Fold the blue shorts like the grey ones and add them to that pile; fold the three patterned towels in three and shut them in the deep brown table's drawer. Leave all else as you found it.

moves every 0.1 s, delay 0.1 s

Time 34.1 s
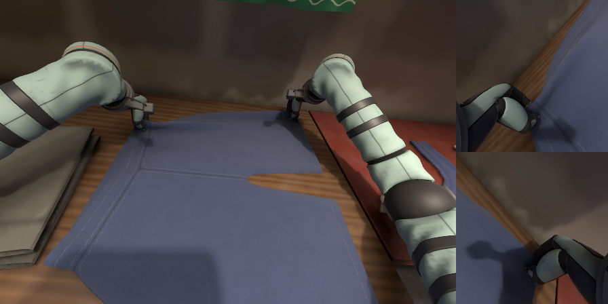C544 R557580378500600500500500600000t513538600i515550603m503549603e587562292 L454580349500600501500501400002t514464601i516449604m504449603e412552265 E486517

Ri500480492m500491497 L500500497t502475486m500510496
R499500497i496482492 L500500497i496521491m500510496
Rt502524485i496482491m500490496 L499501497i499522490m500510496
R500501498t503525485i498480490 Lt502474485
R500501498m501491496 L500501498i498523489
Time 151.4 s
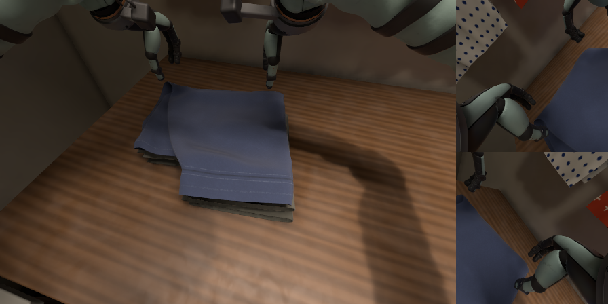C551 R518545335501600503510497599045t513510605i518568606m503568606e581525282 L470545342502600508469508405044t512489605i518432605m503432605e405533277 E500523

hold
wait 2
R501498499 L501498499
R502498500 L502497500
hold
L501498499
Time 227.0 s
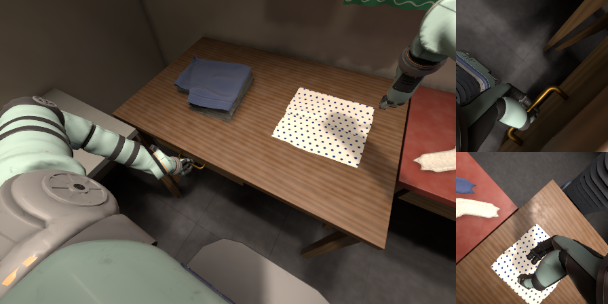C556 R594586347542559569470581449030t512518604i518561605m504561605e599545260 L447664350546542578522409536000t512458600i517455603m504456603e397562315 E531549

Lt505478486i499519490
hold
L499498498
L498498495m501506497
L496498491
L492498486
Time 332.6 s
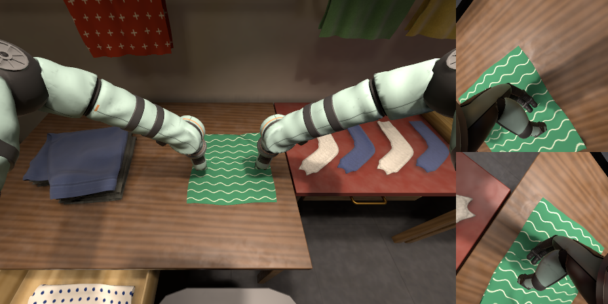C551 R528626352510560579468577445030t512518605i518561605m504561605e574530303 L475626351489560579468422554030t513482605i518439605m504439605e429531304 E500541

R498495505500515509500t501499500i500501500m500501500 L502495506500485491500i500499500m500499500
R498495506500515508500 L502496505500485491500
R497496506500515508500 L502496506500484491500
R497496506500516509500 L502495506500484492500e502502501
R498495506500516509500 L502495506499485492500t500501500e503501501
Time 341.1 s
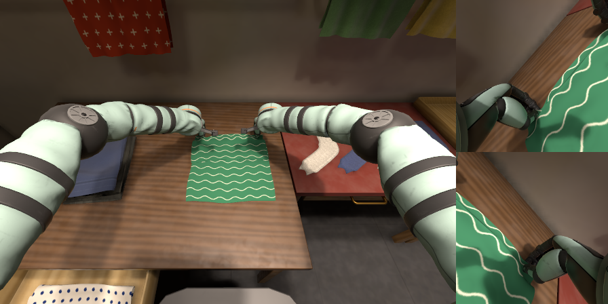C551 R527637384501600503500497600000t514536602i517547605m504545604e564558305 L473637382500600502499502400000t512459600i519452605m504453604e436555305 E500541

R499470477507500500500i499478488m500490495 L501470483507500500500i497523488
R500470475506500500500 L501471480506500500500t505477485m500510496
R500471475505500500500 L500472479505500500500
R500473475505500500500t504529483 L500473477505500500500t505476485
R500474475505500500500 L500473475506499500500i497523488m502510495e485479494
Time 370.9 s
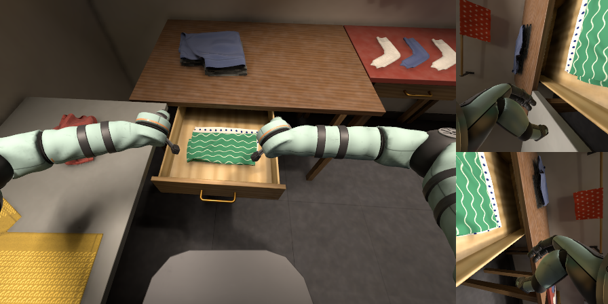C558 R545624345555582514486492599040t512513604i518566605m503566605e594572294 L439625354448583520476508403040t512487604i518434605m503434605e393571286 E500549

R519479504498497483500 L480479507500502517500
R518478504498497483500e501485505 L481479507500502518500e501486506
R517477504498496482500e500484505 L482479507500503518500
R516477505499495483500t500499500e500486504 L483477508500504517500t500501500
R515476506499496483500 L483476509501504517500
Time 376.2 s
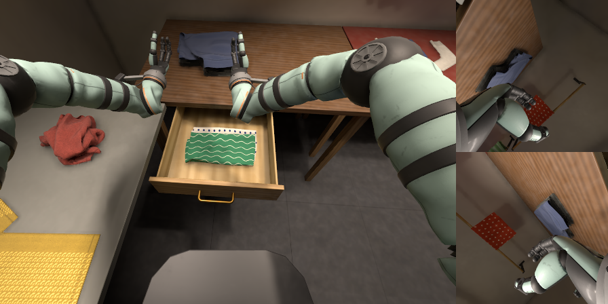C558 R507573390490424564488565575044t513511604i518568605m503568605e554542309 L449576397511423563486436424044t512489604i518432605m503432605e418544305 E500549

B510457499
B512451499
R501498498 B514446498
B515441498
B516437498
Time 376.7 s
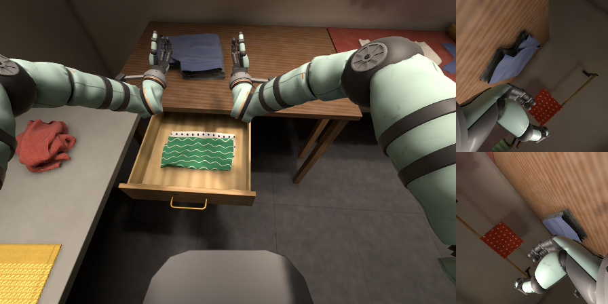C558 R506573390490424564488565575044t513511604i518568605m503568605e553542309 L449576397511423563487436424044t512489604i518432605m503432605e417544304 E500549

B516435498
B516434498
B516435498
B516437499
B515440499
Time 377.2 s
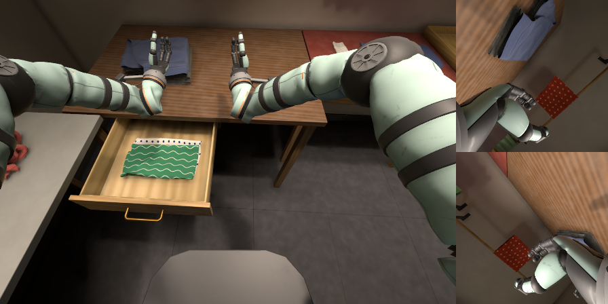C558 R506573389490424564488565575044t513511604i518568605m503568605e555542309 L448576396511423563487436424044t512489604i518432605m503432605e420544305 E500549

B514444498
B512450498
B511457499
B509464499
B507472499
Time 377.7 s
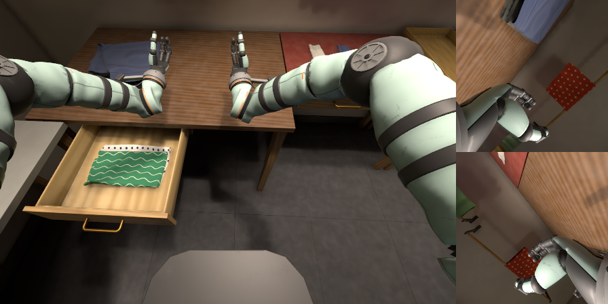C558 R506573389490424564488565575044t513511604i518568605m503568605e551542308 L448575396511423563487436424044t512489604i518432605m503432605e415544304 E500549

B505481500
B503490500
hold
hold
hold
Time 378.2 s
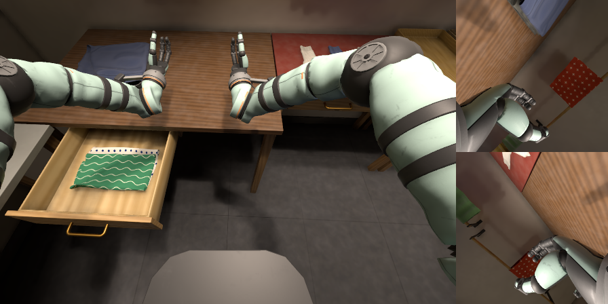C558 R506573389490424564488565575044t513511604i518568605m503568605e551542308 L448576396511423563487436424044t512489604i518432605m503432605e415544304 E500549

hold
L503498499
hold
hold
hold
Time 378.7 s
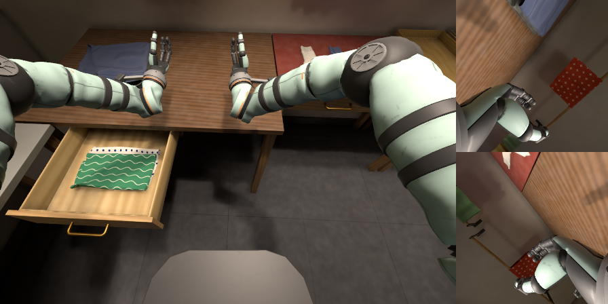C558 R506573389490424564488565575044t513511604i518568605m503568605e552542308 L448576396511423563487436424044t512489604i518432605m503432605e416544304 E500549

E500499
E500486
E500468
E500458
E500467
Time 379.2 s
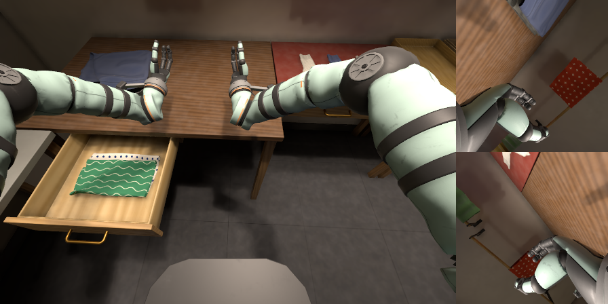C556 R506573389490424564488565575044t513511604i518568605m503568605e552542308 L448576396511423563487436424044t512489604i518432605m503432605e416544304 E500547

hold
hold
hold
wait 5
R501497498 L501497498
Re501502502 Le499502502
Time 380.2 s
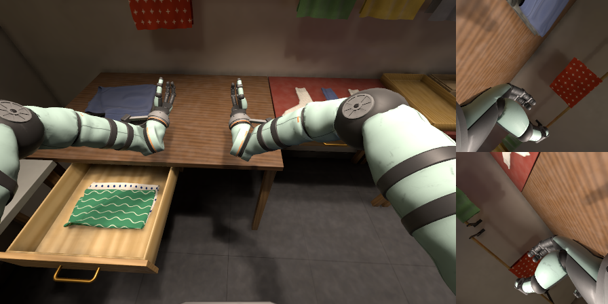C548 R506576387490424564488565575044t513511604i518568605m503568605e552545306 L448578394511423563487436424044t512489604i518432605m503432605e416547302 E500539

Re502503504 Le497503503
Re503503505 L501498499e496504503
Re504503504 Le496503503
R500496499e505504505 L500496499e495504503
R501495498e505504505 Le494504503
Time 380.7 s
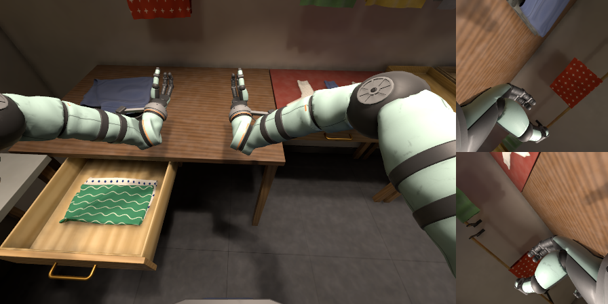C550 R506570384490424564488565575044t513511604i518568605m503568605e554539304 L449572391511424563487436425044t512489604i518432605m503432605e414541299 E500539

Re506505506 L501496498e494505503
Re506505506 Le493506503
Re506507506 Le492508503
Re507507506 Le493508502
Re507508505 Le493508502
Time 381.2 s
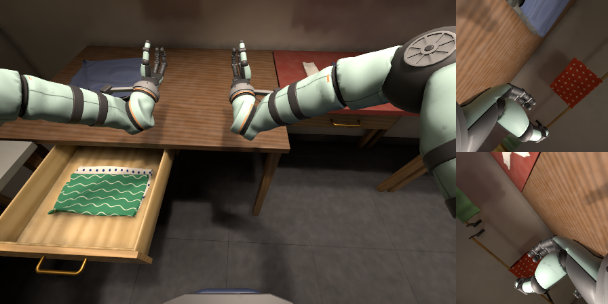C553 R506557377490424564488565575044t513511604i518568605m503568605e558528300 L448559384511424564487435425044t512489604i518432605m503432605e409530293 E500539

Re506509505 Le493509502
Re506509505 Le494510502
Re506509505 Le494511502
Re506510505 Le493512501
Re507511505 Le493513501
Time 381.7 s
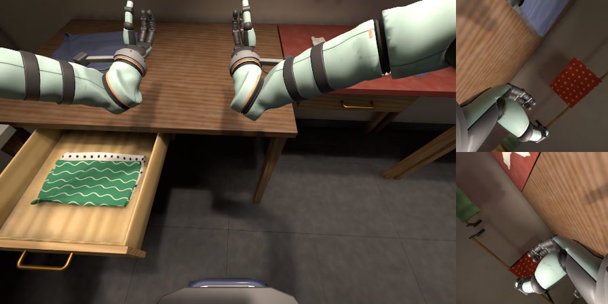C557 R506542369490424564488565575044t513511604i518568605m503568605e563517295 L448545376511424564487436425044t512489604i518432605m503432605e404520285 E500539

Re507512504 Le493513500
Re507514505 Le492516500
Re507514504 Le492517500
R500498498e506515504 L500498499e493518501
R500498498e506515504 Le494517501
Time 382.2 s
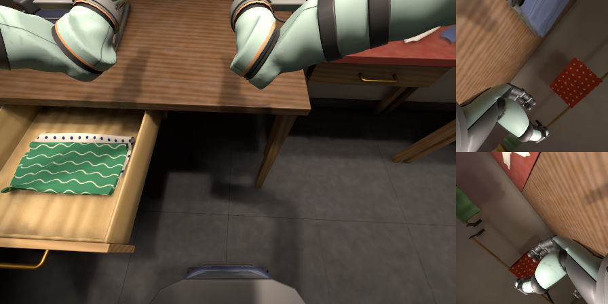C562 R506524358490424564488565575044t513511604i518568605m503568605e568504286 L448526365511424564487435425044t512489604i518432605m503432605e399508273 E500539

R501498499e505513503 Le496515501
Re503512503 L501498498e497514502
Re502511503 L501499499e498513503
R501499499 Le499510503
R501501499 L501500499
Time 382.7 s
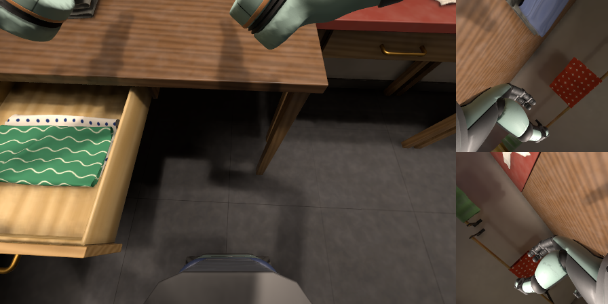C567 R506509350490424564488565575044t513511604i518568605m503568605e571495278 L448511357511423563487436425044t512489604i518432605m503432605e395501264 E500539

Re500507504 L501500499e501506504
Le501506504
hold
L500499500
hold
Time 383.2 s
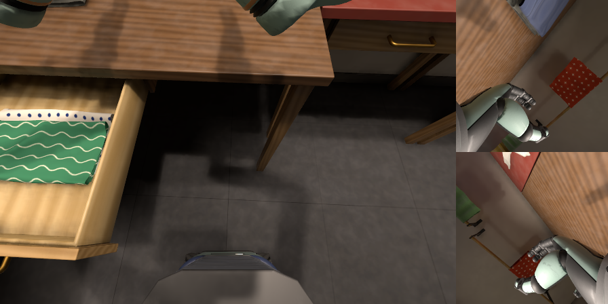C568 R506505348490424564488565575044t513511604i518568605m503568605e572493277 L448508355511423563487436425044t512489604i518432605m503432605e394500262 E500539

hold
hold
B502500501
B508499502
B516498505
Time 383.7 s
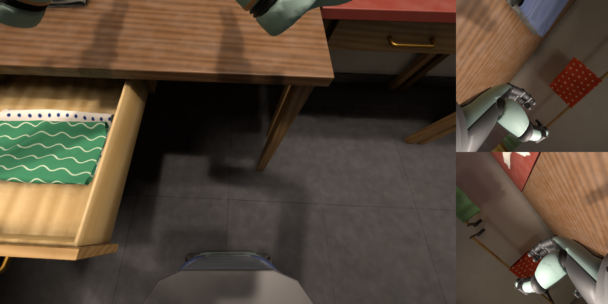C568 R506506348490424564488565575044t513511604i518568605m503568605e572494277 L448508355511423563487436424044t512489604i518432605m503432605e394500262 E500539

B524497508
B532497510
B539496512
B545495514
B549495516
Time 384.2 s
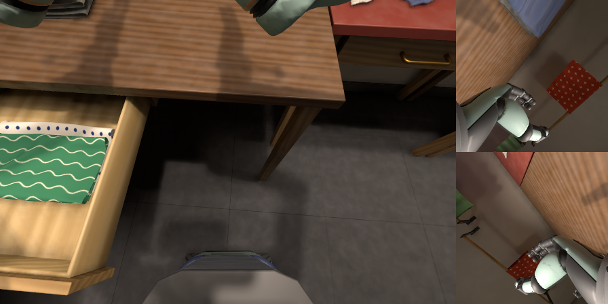C568 R506506349490424564488565575044t513511604i518568605m503568605e572494278 L448508356511423563487436424044t512489604i518432605m503432605e394500263 E500539

B553495517
B556495517
R500499499 B557495518
B556495518
B554495517
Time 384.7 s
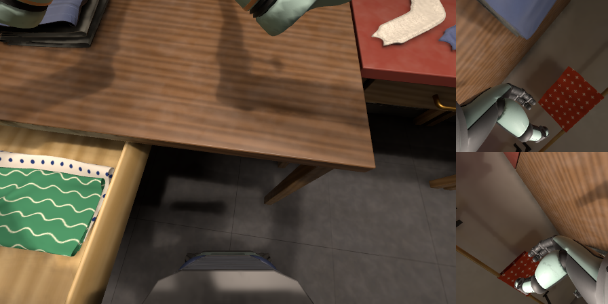C568 R506506348490424564488565575044t513511604i518568605m503568605e572494277 L448508355511423563487436425044t512489604i518432605m503432605e394500262 E500539

B552495516
B548495515
B542496514
B536496512
B529497509
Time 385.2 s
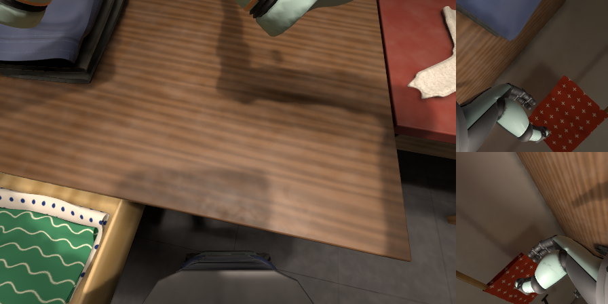C568 R506506348490424564488565575044t513511604i518568605m503568605e572493276 L448508355511423563487436425044t512489604i518432605m503432605e394500261 E500539

B521498506
B513499504
hold
hold
hold
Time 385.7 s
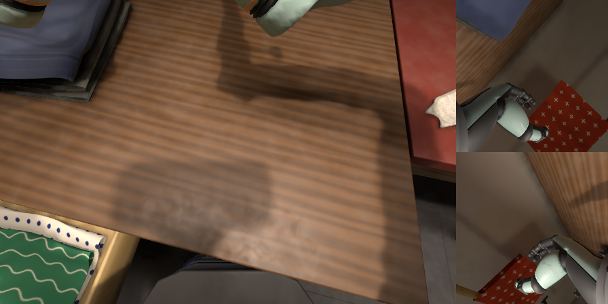C568 R506506348490424564488565575044t513511604i518568605m503568605e572493276 L448508355511423563487436424044t512489604i518432605m503432605e394499261 E500539

hold
hold
hold
hold
hold
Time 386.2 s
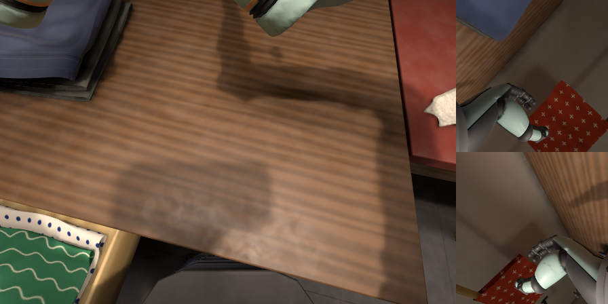C568 R506506348490424564488565575044t513511604i518568605m503568605e572494277 L448509355511423563487436425044t512489604i518432605m503432605e394500262 E500539

hold
hold
E501497
E504480
E509451
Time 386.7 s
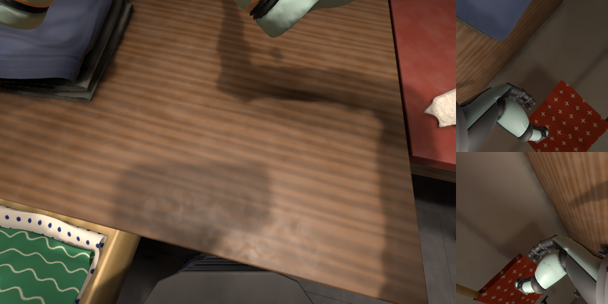C567 R506506348490424564488565575044t513511604i518568605m503568605e572494277 L449509355511423563487436424044t512489604i518432605m503432605e394500262 E500539

E514417
E519389
E521374
E521373
E519389
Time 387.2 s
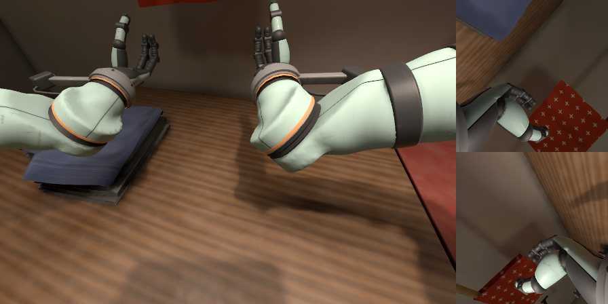C538 R515515340495424565494565576044t513511604i518568605m503568605e576503264 L458517352516423562481436426044t512489604i518432605m503432605e397509263 E505509

E514417
hold
hold
hold
hold
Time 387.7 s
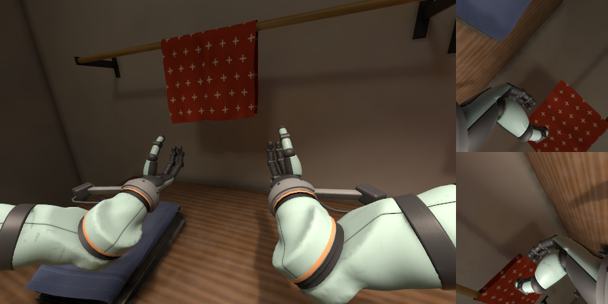C517 R521523337499424565498565576044t513511604i518568605m503568605e577510258 L465525352520423561477436427044t512489604i518432605m503432605e398517267 E508489

hold
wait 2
R498498503 L499498504
R495498508t500501500 L497499510t500499500i500501500m500501500
R492499514 L495500518499500500500
R490500518499500500500i500499500 L493500524
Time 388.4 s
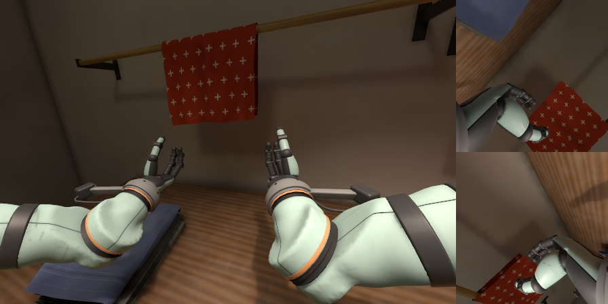C517 R520523339499424565498565576044t513511604i518568605m503568605e575511259 L464525354520423561477436427044t512489604i518432605m503432605e399517267 E509489

R489500520m500499500 L492500526499500501500
R488499521499500500500i499500500 L492500526
R488498520499500500500t500505500i499497500m500498500 L492500526499501500500t500499500i500501500m500501500
R489499520t500501500i500499500 L491500525498500500500i500501500
R490499518499500500500t500506500i500496500m500498500e479508508 L493500523t501494500i500503500m500502500
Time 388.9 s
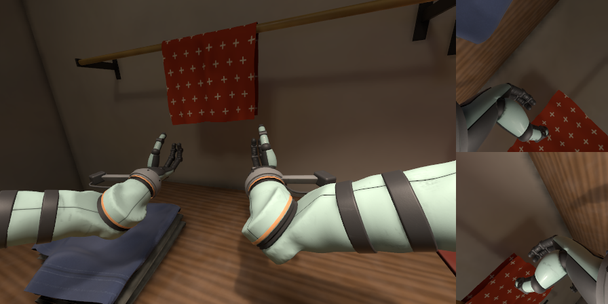C517 R514523351499425566499566575042t513512604i517567605m503567605e566514263 L460526369520424562476435428043t512488604i518433605m503433605e402520271 E509489

R492499515t500499500i501500500m500499500e480506506 L494500520499500500500t500499500i500501500m500501500
R494498510499500500500i500501500e485506505 L496500514
R496499507 L497499509t500502500
Ri500501500
L501498500
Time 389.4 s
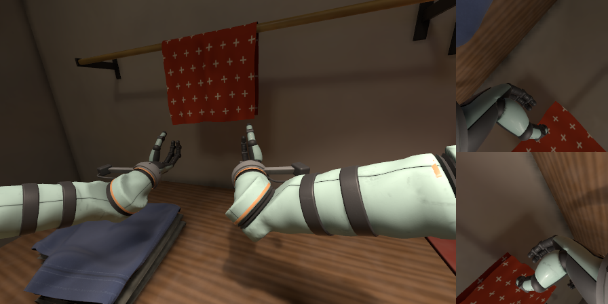C517 R509523359499425567499567575040t513513604i518566605m503565605e558517265 L456527379520425563476434429039t513487604i518435605m503434605e406523275 E509489

hold
hold
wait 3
L502497498
hold
hold
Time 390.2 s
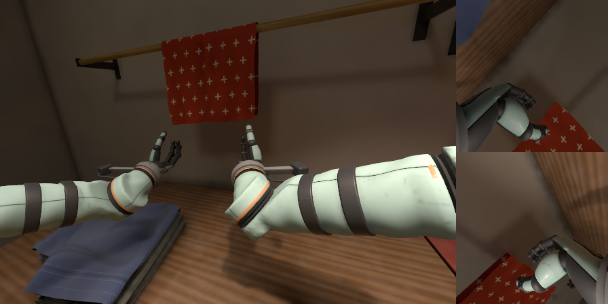C517 R509523359499426567499567574040t513513604i518566605m503565605e558517265 L457527380520425563477433429040t513487604i518435605m503434605e406523275 E509489

hold
R501498506t500501500i500499500 L502498505t500499500i500501500m500501500
R502498514500501500500t500502500i500497500m500498500 L503497513t500498500i500502500m500502500
R503497521t500508499i500495499m500497499 L503496520t501492499i500505499m500503499
R503495525501501500500t500502500i500498500m500498500 L504494524t500498500i500502500m500502500
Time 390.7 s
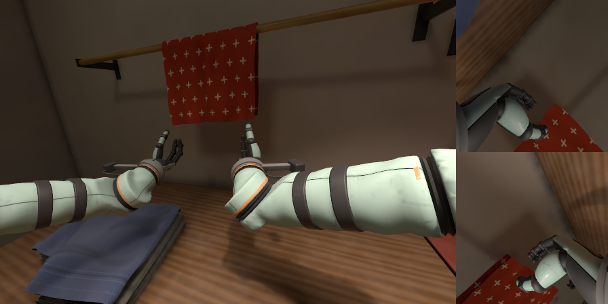C517 R509523364500425567499567575038t513514604i518564605m503565605e556518266 L457527384521425563476433429038t513486604i518436605m503435605e409524277 E509489

R502494524t500505500i500497500m500498500 L505492523501500500500t500495500i500504500m500503500
R502492520t501514497i500491499m500494499 L504490519t501486497i500509499m500506499
R502490513501500500500t500501500i500499500m500499500 L503488513t500499500i500501500m500501500
R502487508t500509498i500494499m500496499 L503485508501500500500t500491498i500506499m500504499
R502484504501500500500t499494502i500503501m500500501 L503483504t499506502i500497501m500500501
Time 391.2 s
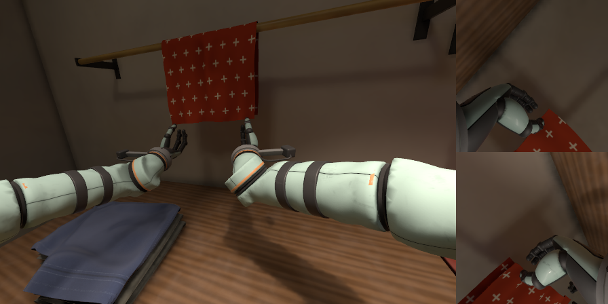C517 R510519376500424565500565576023t513524603i518558605m503560605e548525269 L459522396521425562476434428022t513476603i518442605m503440605e418529282 E509489

R502483501m500501501 L502482502501500500500
R502485499501500500500m500501501 L502483499
R501488498t500497500i500501500 L502487498501499499500t500503500
R501492498 L502492497
L501496497
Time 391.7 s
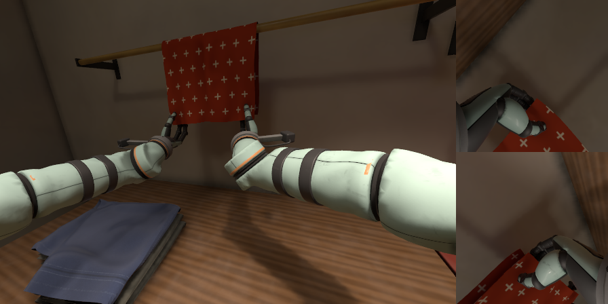C517 R510512377500423564500564577028t512519605i518560605m503560606e546524269 L459516398520423561476436427028t513481605i518441605m503440606e422528283 E509489

hold
hold
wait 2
R502498497 L501497496
L502497495
R502498497
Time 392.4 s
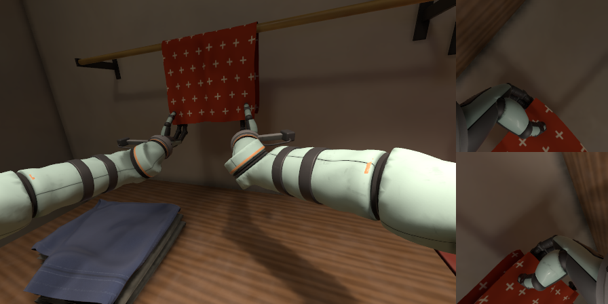C517 R510512377500423564500564577029t513519604i518560605m503560606e546524268 L459515397520423561476436427028t513481604i518441605m503440606e422528283 E509489

L501498497
hold
hold
Rt500501500m500499500 Lt500497500i500502500m500502500
Rt501510498i500494499m500496499 Lt501488497i500508498m500505498
R501499497t500502500i500498500m500497500 Lt500497499i500503499m500502499
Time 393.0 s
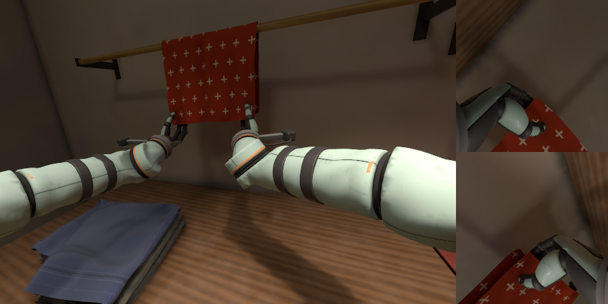C517 R510512377500423564500564577028t513519604i518560605m503560606e546524268 L459515397520423561476436427027t513481604i518441605m503441606e422527283 E509489

Rt501508498i500495499m500497499 Lt501489497i500508498m500505498
Rt501515496i499491498m501494498 Lt500503502i500499501m500501501
R501498497t500499500i500501500m500499500 Lt500497500i500502500m500501500
Rt501509498i500494499m500496499 Lt501486495i499509497m500505498
Rt499492503i500504502m500501502 Lt500502501i500498501m500500501
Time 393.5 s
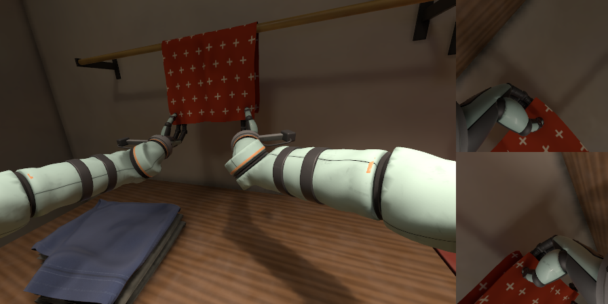C517 R510512377500423564500564577008t514532602i517551604m504554604e546524268 L459515397520423561476436427015t513474604i518447605m503445605e422527283 E509489

Rt500504500i500497500m500499500 Lt499503502i500498501m500501501
Rt499494502i500502501m500500501 Lt500503502i500498501m500499501
R502499497t500503499i500497499m500498499 L502497496t501487495i500510497m501505498
Rt501513495i500491497m500494498 Lt500500501i500501500m500501500
R501498497t500499500i500499500m500499500 Lt501491497i500505499m500504499
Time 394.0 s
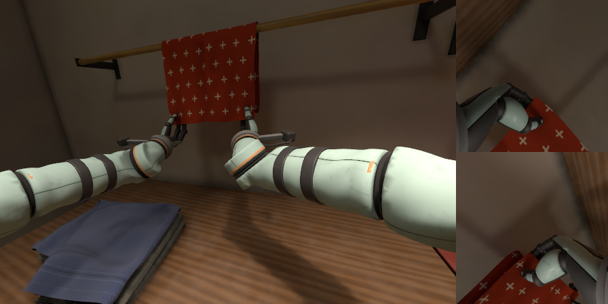C517 R510512377500423564500564577012t513529604i518552605m503553605e546524268 L459515397519423561476436427007t513469603i517450604m503447604e422527283 E509489

Rt501508497i500495498m500497499 Lt502482492i499510496m500506498
Rt502518492i499488495m500494498 Lt504473485i499517492m500510496
Rt504527485i499482491m500490495 Lt503481490i499513494m500507497
Lt503481489i499515493m500505498
R501499497t504524486i499482492m501494498 Lt503478488i499517492m501505498
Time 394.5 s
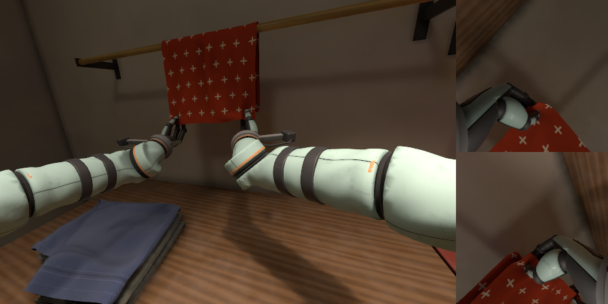C517 R510512377500423564500564577000t514538601i517547603m503546602e546523268 L460515397519423561476436427000t514461601i518453604m503454602e422527283 E509489

Rm501494498 Lt504479488
R502499497i499481491 Lt505476486i503518491m501507497
Rt504524486i498480491m500492497 Lt505476485i503519491
Rt504524485i498480490 Lm500508497
Rt504524485 Lt504475484i501520490
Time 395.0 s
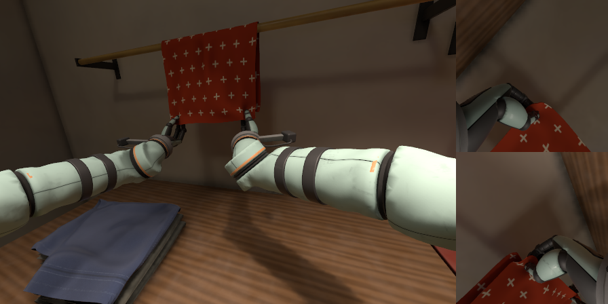C517 R510513376500423564500564577000t513540601i518546604m503545603e547523268 L460515397520423561476436427000t513461601i516453604m504455603e422527283 E509489

Rt504525484i498480489m501492496 Lm500507497
Li500520490m501507496
Rm501492496 Lt504474484
Ri498480489
R500498496t504525485 L501497495i499520489m500508496
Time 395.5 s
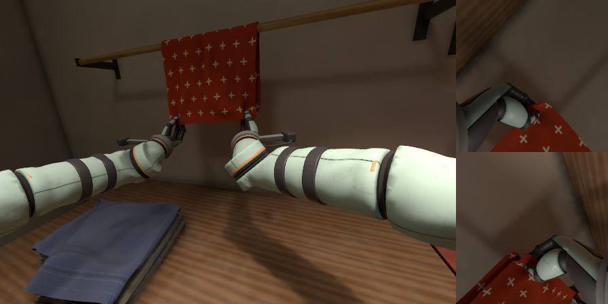C517 R510512376500423564500564577000t513540601i519546604m503544603e547523268 L460515397520423561476436427000t514460601i517454604m505456603e422527283 E509489

R499496491 L499495491i499521489e499496498
R497494486 L497493485500500501500e492490495
R495492480499500500500t505525484i498479489m502491496e503489495 L495490479499501501500t503474483e486487491
R493492477e504487494 L493490476
R493491477499500500500e504488494 L493489475499500500500
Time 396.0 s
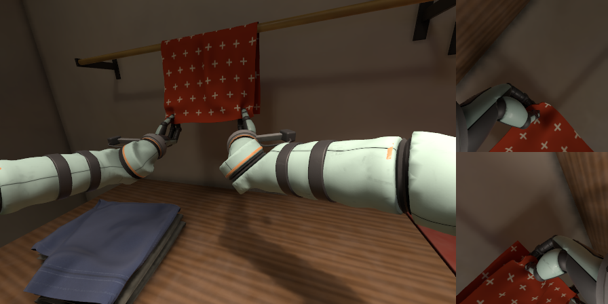C517 R508511370500424565500565576000t513541601i518546604m504545603e549518266 L457513390520424562476435428000t514460602i517454604m505456603e417522279 E509489

R493492478 L494491477
R494493480499500501500 L495492480499500501500e485496490
R495493484 L496492483e487500493
R497495488499501500500t503525484 L497494487e491502496
R499496492 L499495491e495503499
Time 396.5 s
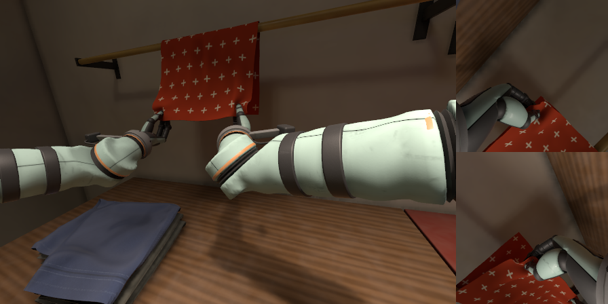C517 R504507360500425566500566575000t514541601i519546605m506545604e552511263 L454509380521425563477433429000t514460602i517454604m505456603e407515271 E509489

R500497496500500500500
Ri497478488
R501499498
hold
hold
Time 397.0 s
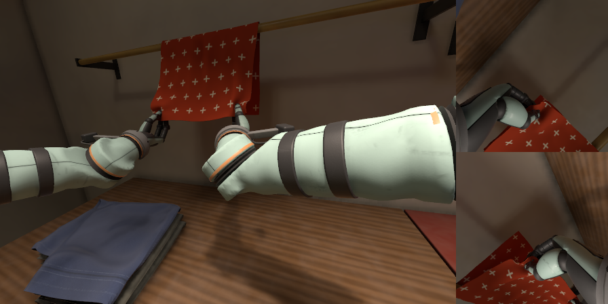C517 R504507359500426567500567574000t514541601i518546605m506545604e552510262 L453509379521425563477433429000t514460602i517454604m505456603e405516270 E509489

hold
hold
R501499499 L500497499
hold
R501498499 L501498499
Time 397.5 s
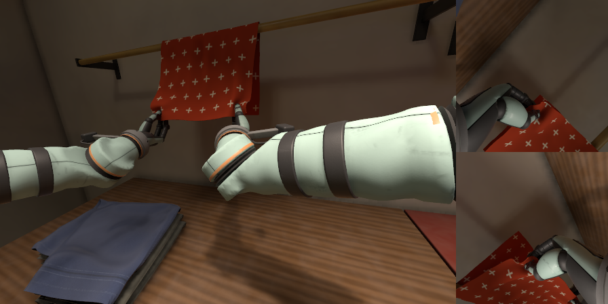C517 R504507359500426567500567574000t514541601i518546605m506545604e552510262 L453509379521425563477434429000t514460602i517454604m505456603e405516270 E509489

R501498499
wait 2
R499496493498500500500 L499494494498499501500
R497494487497501500500 L498491489496499501500
R497492485497501500500 L497490486496499501500e496494494
R497492486496501500500e502498499 L497491487497498501500e495496494
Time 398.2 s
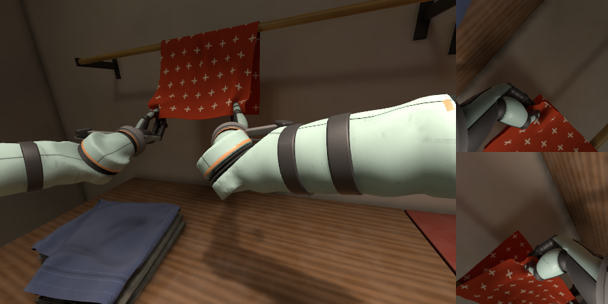C517 R502506356501428569501569572000t514541601i518546605m506545604e552508261 L452507377521428566478431431000t514460602i517454604m505456603e404513268 E509489

R497494487496501500500e503501500 L497491488496498501500e498493495
R497494488497500500500e503501500 L498491489496499502500e498493493
R499495492498500500500 L499494492498499501500e500497497
hold
hold
